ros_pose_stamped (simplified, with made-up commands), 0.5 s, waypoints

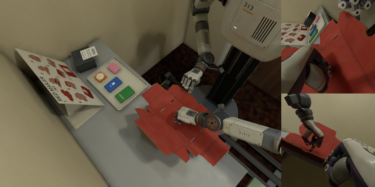R 315 -72 847, 76 25 -60, 62 -1 78, 0, tips 21 43 80, 18 42 122, 6 43 74, -10 40 66, -22 39 60. L 453 0 836, 25 -13 -96, -5 99 -14, 0, tips 21 -44 81, 17 -47 124, 6 -43 75, -10 -40 67, -22 -39 60. Base. Camera 760 143 1725, -27 -39 -88, -74 67 -8
right_pose: {position: {x: 0.3152, y: -0.0716, z: 0.8473}, orientation: {x: 0.596, y: 0.667, z: 0.388, w: 0.221}}
right_gripper: {position: 0.0000}
right_thumb: {thumb_x: 0.0209, thumb_y: 0.0434, thumb_z: 0.0805}
right_index: {index_x: 0.0183, index_y: 0.0420, index_z: 0.1224}
right_middle: {middle_x: 0.0060, middle_y: 0.0434, middle_z: 0.0744}
right_ring: {ring_x: -0.0104, ring_y: 0.0400, ring_z: 0.0658}
right_little: {little_x: -0.0224, little_y: 0.0390, little_z: 0.0599}
left_pose: {position: {x: 0.4529, y: -0.0004, z: 0.8362}, orientation: {x: -0.032, y: 0.989, z: -0.068, w: 0.126}}
left_gripper: {position: 0.0000}
left_thumb: {thumb_x: 0.0213, thumb_y: -0.0437, thumb_z: 0.0806}
left_index: {index_x: 0.0173, index_y: -0.0471, index_z: 0.1243}
left_middle: {middle_x: 0.0058, middle_y: -0.0433, middle_z: 0.0746}
left_ring: {ring_x: -0.0103, ring_y: -0.0398, ring_z: 0.0666}
left_little: {little_x: -0.0225, little_y: -0.0386, little_z: 0.0598}
base: {forward: 0.0000, left: 0.0000, turn_left: 0.000}

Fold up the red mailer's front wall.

right_pose: {position: {x: 0.3757, y: -0.0751, z: 0.8754}, orientation: {x: 0.609, y: 0.675, z: 0.393, w: 0.135}}
right_thumb: {thumb_x: 0.0208, thumb_y: 0.0439, thumb_z: 0.0806}
right_index: {index_x: 0.0160, index_y: 0.0510, index_z: 0.1258}
right_middle: {middle_x: 0.0057, middle_y: 0.0432, middle_z: 0.0743}
right_ring: {ring_x: -0.0104, ring_y: 0.0400, ring_z: 0.0657}
right_little: {little_x: -0.0220, little_y: 0.0386, little_z: 0.0606}
left_pose: {position: {x: 0.4531, y: -0.0010, z: 0.8229}, orientation: {x: -0.033, y: 0.990, z: -0.063, w: 0.122}}
left_thumb: {thumb_x: 0.0213, thumb_y: -0.0439, thumb_z: 0.0807}
left_index: {index_x: 0.0142, index_y: -0.0635, index_z: 0.1284}
left_ring: {ring_x: -0.0103, ring_y: -0.0398, ring_z: 0.0665}
left_little: {little_x: -0.0225, little_y: -0.0386, little_z: 0.0597}
base: {forward: 0.0000, left: 0.0001, turn_left: 0.000}
